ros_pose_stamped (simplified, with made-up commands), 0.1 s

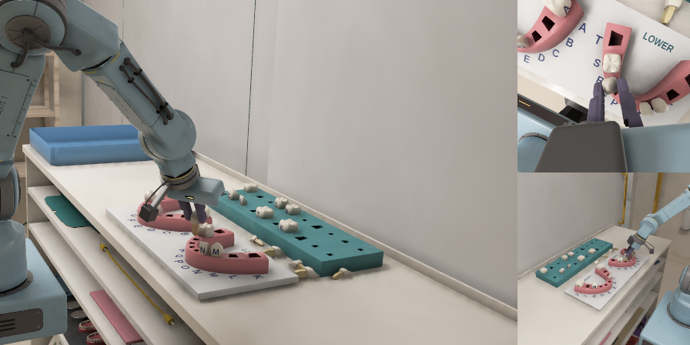R 417 -106 95, 40 30 -87, 60 -80 0, 18. Base. Camera -87 -1200 471, 50 84 -23, 87 -50 6
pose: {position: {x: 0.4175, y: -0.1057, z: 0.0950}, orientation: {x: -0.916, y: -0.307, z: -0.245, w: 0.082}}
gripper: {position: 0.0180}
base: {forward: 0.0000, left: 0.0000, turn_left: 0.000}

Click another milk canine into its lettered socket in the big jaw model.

pose: {position: {x: 0.4186, y: -0.1059, z: 0.0930}, orientation: {x: -0.924, y: -0.283, z: -0.247, w: 0.075}}
gripper: {position: 0.0000}
